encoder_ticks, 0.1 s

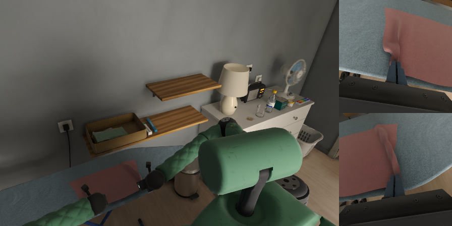R joints 79 28 -105 127 -148 88 105, 628 24 4, 61 2 -79, 2 -100 -1, 2. L joints 83 67 -111 135 29 -66 -93, 631 295 5, 61 1 -79, 2 -100 0, 2. Torso joints 724. Base. Camera -119 344 975, 72 -45 -53, -50 -86 4
2950,2372,853,3488,368,3047,3239,2,2996,2814,788,3579,2372,1301,987,2,724,0,0,2048

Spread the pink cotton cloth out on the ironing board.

2950,2372,853,3489,368,3047,3239,1,2998,2811,788,3582,2370,1288,985,0,724,0,0,2048
